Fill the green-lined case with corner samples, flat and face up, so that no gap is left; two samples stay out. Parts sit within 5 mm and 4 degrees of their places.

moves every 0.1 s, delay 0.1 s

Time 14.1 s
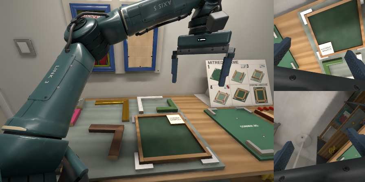C523 R612506229499600500420499561110e584482166 L537527331507600494410509543110e463499328 E537524

L456533558501488501500e463538525
L453534552502487502500e462535518
L452534545502487503500e464533512
L454531538502488504500e469531508
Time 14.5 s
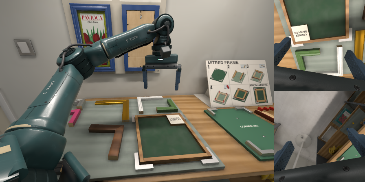C523 R612506229499600500420499561110e584482166 L517543355506600497403506525110e446516336 E537524

L459526530502490504500e473525504
L464522523501491503500e476519501
L471517516501493502500e482514500
L480511510501496502500e487510499
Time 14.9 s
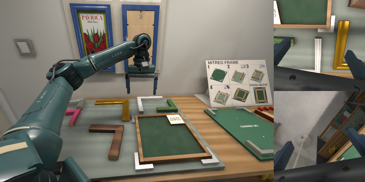C523 R612506229499600500420500561110e584482166 L501553366501600499401501511110e436525337 E537524

L490506505501498502500
hold
hold
L498503504500499500460
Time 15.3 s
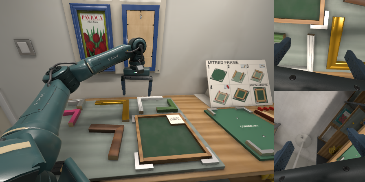C523 R612506229499600500420500561110e584482167 L498554367500600500400500509110e434526337 E537524

L494508509500498499460e494499498
L489516517500496499460e492500498
L484521523500495500460e493504499
L481525528500494500466
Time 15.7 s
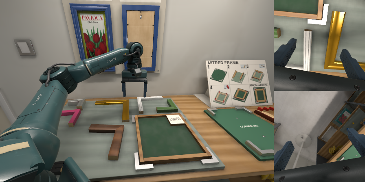C523 R612507229499600500420500561110e584482167 L493561374500600500400500504081e431527337 E537524

L480526530500494500500
L480525529500494500500
L482523526500494500500
L487518519501496500500
